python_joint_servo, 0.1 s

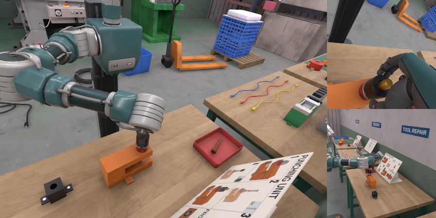R joints 98 36 -97 81 133 -92 -97, 498 -87 153, 0 1 -100, -78 62 1, 49, tips 14 14 124, 24 79 125, 6 79 126, -10 40 66, -22 39 59. Torso joints 644. Base. Camera 832 -311 593, -60 52 -61, 57 81 14
arm.servo_j([1.702, 0.633, -1.700, 1.422, 2.326, -1.608, -1.693])
arm.gripper.move(0.049)
arm.move_thumb(0.014, 0.014, 0.124)
arm.move_index(0.024, 0.079, 0.125)
arm.move_middle(0.006, 0.079, 0.126)
arm.move_ring(-0.010, 0.040, 0.066)
arm.move_little(-0.022, 0.039, 0.059)
torso.move(0.644)
base.move(0.000, 0.000, 0.000)

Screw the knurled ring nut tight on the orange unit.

arm.servo_j([1.696, 0.547, -1.699, 1.348, 2.291, -1.774, -1.915])
arm.gripper.move(0.043)
arm.move_thumb(0.015, 0.019, 0.124)
arm.move_index(0.024, 0.074, 0.125)
arm.move_middle(0.006, 0.074, 0.126)
arm.move_little(-0.021, 0.039, 0.059)
